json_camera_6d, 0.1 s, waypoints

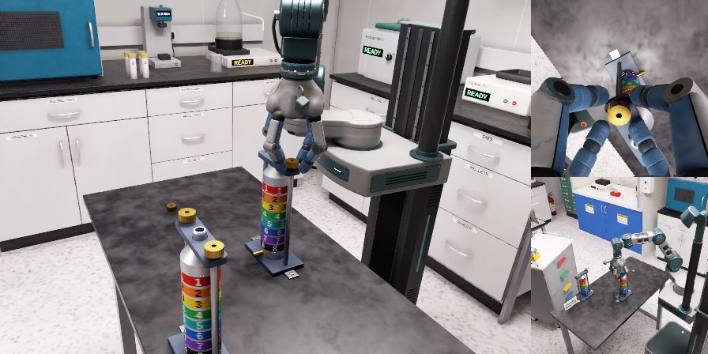R 51 -33 839, -4 91 42, -73 -31 61, 39, tips 0 -29 157, 29 0 158, 0 29 157, -29 0 157. Base. Camera 573, 4 -91 -42
{"arm": {"position": [0.051, -0.033, 0.839], "rotation": [-0.687, 0.282, -0.670, -0.726, -0.311, 0.613], "gripper": 0.039, "thumb": [0.000, -0.029, 0.157], "index": [0.029, 0.000, 0.158], "middle": [0.000, 0.029, 0.157], "ring": [-0.029, 0.000, 0.157]}, "base": [0.000, 0.000, 0.000]}

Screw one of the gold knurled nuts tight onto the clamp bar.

{"arm": {"position": [0.051, -0.034, 0.839], "rotation": [-0.073, 0.415, -0.907, -0.997, -0.065, 0.050], "gripper": 0.040, "thumb": [0.000, -0.029, 0.158], "index": [0.030, 0.000, 0.157], "middle": [0.000, 0.029, 0.157], "ring": [-0.030, 0.000, 0.157]}, "base": [0.000, 0.000, 0.000]}
